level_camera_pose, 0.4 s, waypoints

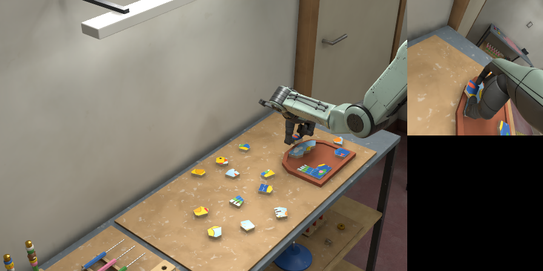R 316 1166 1763, 0 100 1, 73 0 68, 23, tips 22 27 130, 23 83 131, 8 54 76, -13 52 67. Base. Camera 1227, -1 54 84, 100 2 0
R579792691500600501573500568023t500500500i500500500m500500500r500500500 B500500500

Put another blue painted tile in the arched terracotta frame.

R590792684500600500597500525007t500506498i501493497
